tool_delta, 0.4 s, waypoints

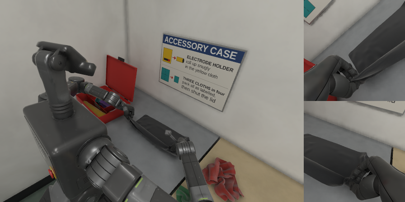R 152 676 541, -36 90 26, 61 1 79, 1, tips 16 43 122, 22 58 125, 4 59 125, -13 54 122, -27 56 109. L -124 675 787, -1 100 -1, -72 -2 -70, 0, tips 16 -43 122, 22 -56 125, 4 -56 124, -13 -52 122, -28 -54 109. Base. Camera 1559, 3 55 83, 100 -5 0

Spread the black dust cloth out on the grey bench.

R504530487510496505499t501512495i499492496m500496498r500500500l500500500 L498470488488500500500t501486494i499510496m500503499r500500500l500500500 B500500500
